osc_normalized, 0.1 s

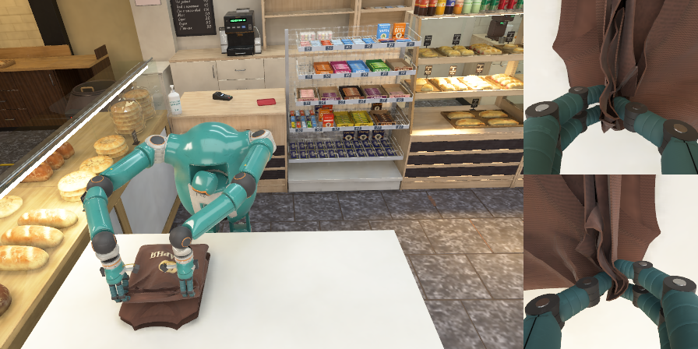R 605 -250 933, 6 4 -100, 99 8 7, 0, tips 0 -6 142, 12 10 145, -12 9 145. L 586 -27 928, 7 -3 -100, -99 -8 -6, 3, tips 0 9 143, 12 -10 145, -12 -12 145. Base. Camera 1392 289 1910, -84 -4 -54, -1 100 -5

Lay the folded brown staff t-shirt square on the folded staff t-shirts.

[0.013, -0.003, -0.021, -0.004, 0.027, 0.007, 1.00, 0.000, 0.006, -0.006, 0.000, 0.000, 0.000, 0.000, 0.000, 0.000, 0.015, 0.002, -0.020, 0.000, 0.031, 0.006, 1.00, 0.000, 0.000, 0.000, 0.000, 0.000, 0.000, 0.000, 0.000, 0.000, 0.000, 0.000, 0.000]
